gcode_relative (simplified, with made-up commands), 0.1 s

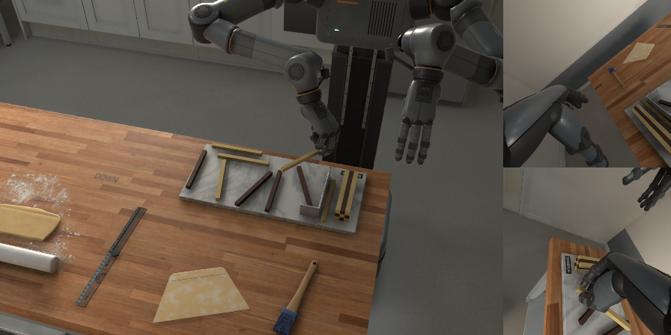R 494 -47 1009, 2 -9 -100, 62 79 -6, 6, tips 16 36 123, 25 59 125, 6 59 125, -13 42 59. L 605 155 1171, 0 0 -100, -100 0 0, 96, tips 17 13 122, 29 -106 123, 6 -107 125, -18 -107 121. Base. Camera 1592 79 1979, -69 -20 -69, -27 96 -2

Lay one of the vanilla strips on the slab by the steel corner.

T1 G91 G1 X0.7 Y1.5 Z0.4 A0.0 B0.1 C7.1 S0.0
